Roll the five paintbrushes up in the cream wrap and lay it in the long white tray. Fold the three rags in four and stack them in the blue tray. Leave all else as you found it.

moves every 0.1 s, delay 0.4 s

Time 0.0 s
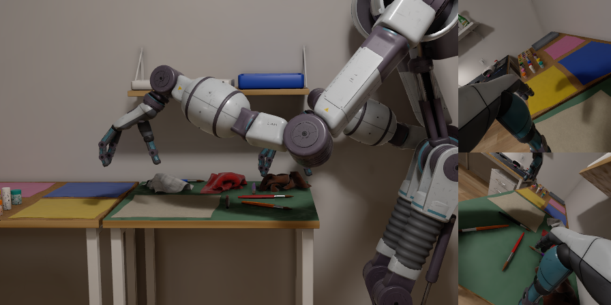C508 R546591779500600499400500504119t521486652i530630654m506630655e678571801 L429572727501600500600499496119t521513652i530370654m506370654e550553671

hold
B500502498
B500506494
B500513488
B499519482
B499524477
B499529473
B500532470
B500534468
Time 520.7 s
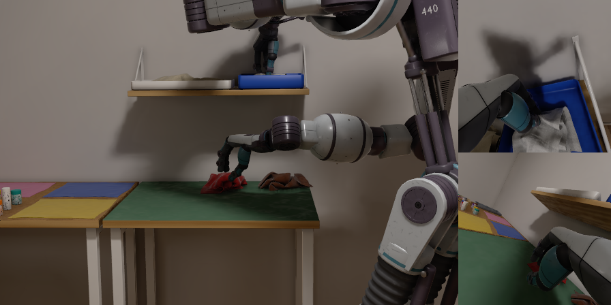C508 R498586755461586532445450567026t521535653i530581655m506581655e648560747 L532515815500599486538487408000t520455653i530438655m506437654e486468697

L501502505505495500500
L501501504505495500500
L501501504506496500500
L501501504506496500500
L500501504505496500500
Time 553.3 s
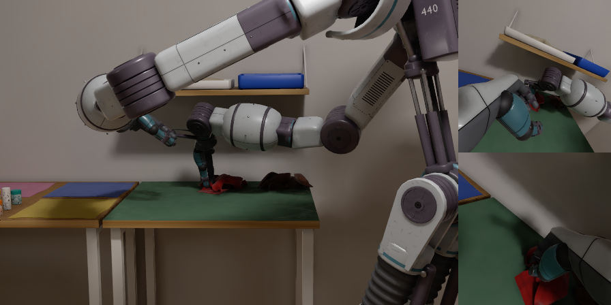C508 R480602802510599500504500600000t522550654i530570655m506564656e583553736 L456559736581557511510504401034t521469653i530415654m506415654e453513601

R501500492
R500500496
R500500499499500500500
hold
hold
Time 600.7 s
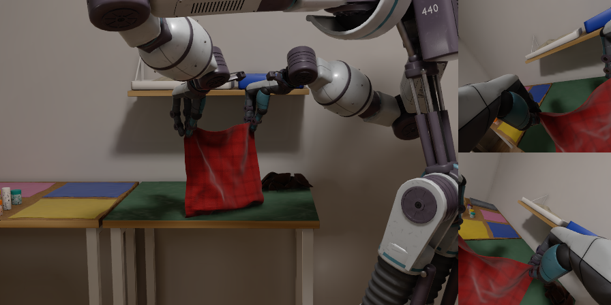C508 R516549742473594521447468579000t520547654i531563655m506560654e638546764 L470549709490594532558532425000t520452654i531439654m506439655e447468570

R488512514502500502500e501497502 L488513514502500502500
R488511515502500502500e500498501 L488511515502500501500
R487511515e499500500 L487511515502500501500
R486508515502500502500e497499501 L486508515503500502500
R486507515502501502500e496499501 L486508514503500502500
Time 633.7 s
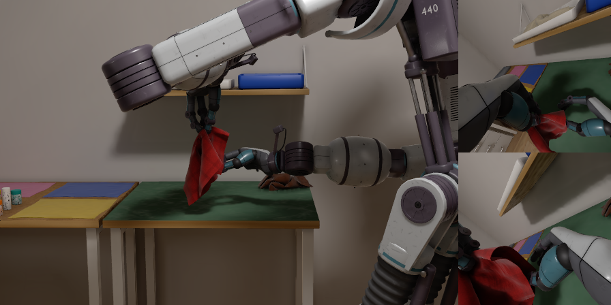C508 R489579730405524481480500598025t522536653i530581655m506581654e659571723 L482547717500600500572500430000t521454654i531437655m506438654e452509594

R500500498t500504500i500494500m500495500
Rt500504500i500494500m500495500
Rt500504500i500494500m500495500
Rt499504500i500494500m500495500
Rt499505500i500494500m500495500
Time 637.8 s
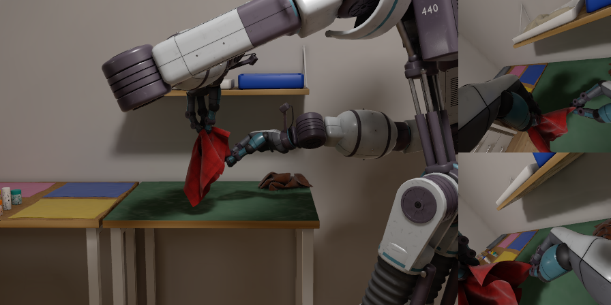C508 R501573737415547476473500596000t520550653i530563655m507559653e666556747 L482548717500600500572500430000t521454654i531437655m506438654e452509594

hold
hold
hold
hold
hold
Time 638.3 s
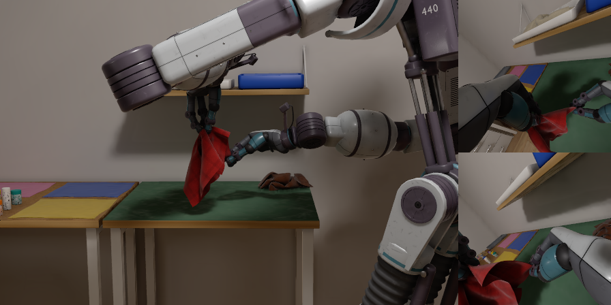C508 R501573736415547476473500596000t520550653i530563655m507559653e666556747 L482547717500600500572500430000t521454654i531437655m506438654e452509594

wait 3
L499499499t503479493
L499498499t502487496i499506498m500498499
L498497498t501503499i499490500m500488500
L498497498t501515499i499481500m500482500
L498497498t501518500i499478499m500485500
L498497499t500515500m500486500
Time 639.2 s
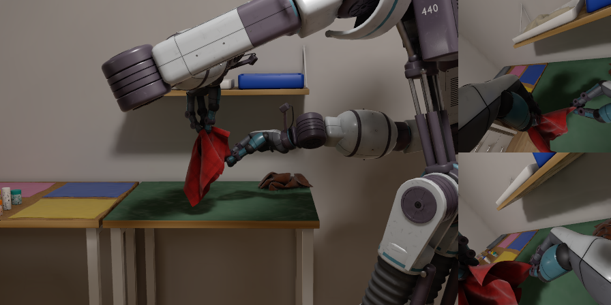C508 R501573736415547476473500596000t520550653i530563655m507559653e666556747 L482547717500600500572500430000t521454654i531437655m506438654e452509594

L498497499t500506500i500493499
L499497498t500501500i500499500m500495501
hold
hold
hold
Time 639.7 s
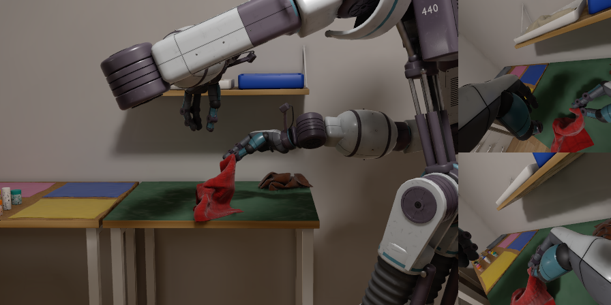C508 R501573736415547476473500596000t520550653i530563655m507559653e666556747 L481546716500600500572500430033t521470653i530415655m506417654e452508593

hold
R497496502501500498500 L494498496501500499500
R494491503502500496500e487495513 L487495490503500497500
R491485504503501494500e481492517 L481493484504500496500e500484465
R489482505504501492500 L478493480505500495500e502481458
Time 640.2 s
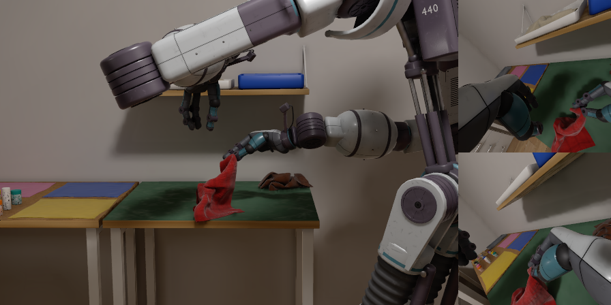C508 R501573736415547476473500596000t520550653i530563655m507559653e666556747 L481545716500600500572500430035t521470653i530415655m506414655e451508593

R488479506505500491500 L476492479507500494500e505480454
R489480506505500490500 L478497479507500493500e508482453
R490478505505501490500 L481499480508499493500e510482454
R490477505505501490500 L483500480510498492500
R491480504505501490500 L485504479510497491500
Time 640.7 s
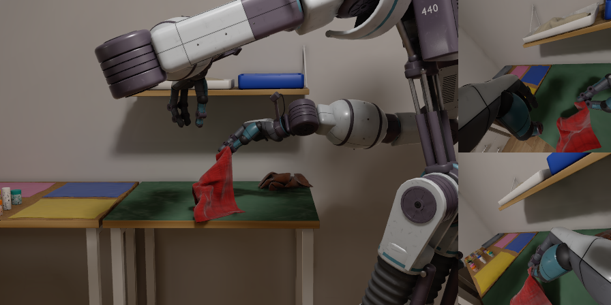C508 R497567739420556479474498596000t520550653i530563655m507559653e659553754 L472542709506600506572500430035t521470653i530415655m506414655e451502579

R491478504506501491500 L485504480511497491500
R491478504506501492500 L486507481512497491500
R491478504506501492500e468490511 L487510482512497490500
R491478503506501491500e466488511 L488511483512497490500
R492479504506501491500e467488509 L489513483511497491500
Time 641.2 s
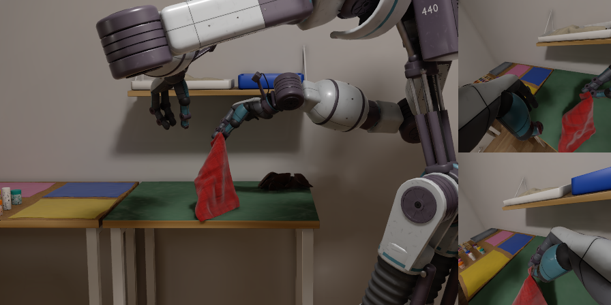C508 R492556742431571486474494596000t520550653i530563655m506559653e643549762 L463542699520595523574500432035t521470653i530415655m506414655e457492555

R493479503505501491500e469488507 L492515484511497491500
R494481503505501492500e471488506 L494517486510497491500
R495483502504501494500e476489505 L496514489508497493500
R497489501503501495500 L498511492506498495500
L500506496
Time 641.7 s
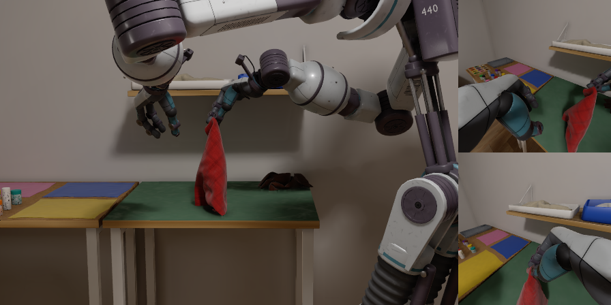C508 R488545745443582496475487596000t520550653i530563655m506559653e626543767 L457547690535583543577501436035t521470653i530415655m506414655e464482538

R499498501
hold
hold
hold
hold
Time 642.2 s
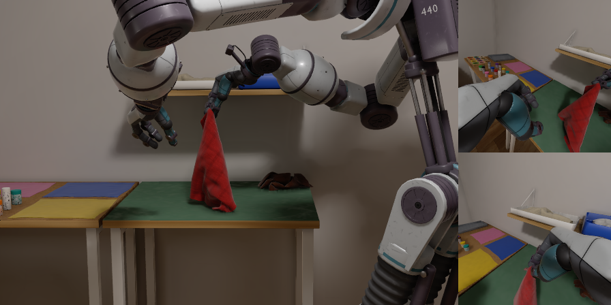C508 R487539746451587501474484595000t520551653i530563655m506559653e616539769 L456553686541574553579500439035t521470653i530415655m506414655e467478532

hold
hold
hold
hold
hold
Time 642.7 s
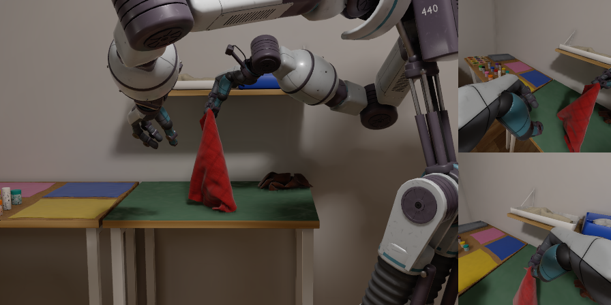C508 R487539746451587501474484595000t520551653i530563655m506559653e616539769 L456553686541574553579500439035t521470653i530415655m506414655e467478532

hold
hold
hold
hold
hold
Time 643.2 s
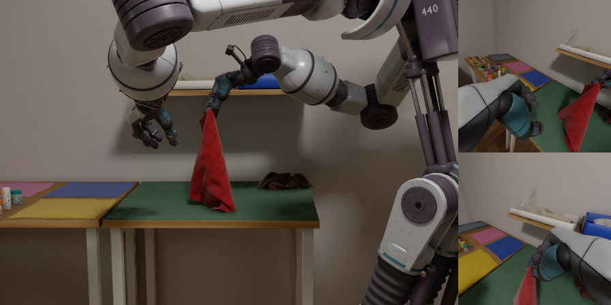C508 R487539746451587501474484595000t520551653i530563655m506559653e616539769 L456553686541574553579500439035t521470653i530415655m506414655e467478532

hold
hold
hold
hold
hold
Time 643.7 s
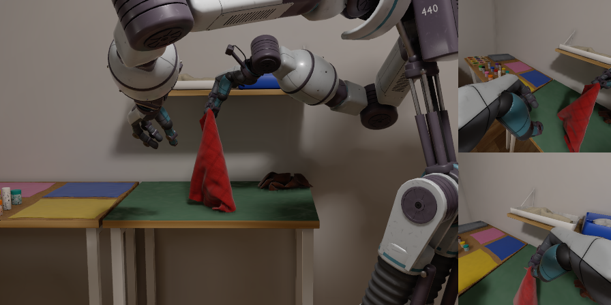C508 R487539746451587501474485595000t520551653i530563655m506559653e616539769 L456553686541574553579500439035t521470653i530415655m506414655e467478532

hold
hold
hold
hold
R498500498501498499500 L496502501501502499500
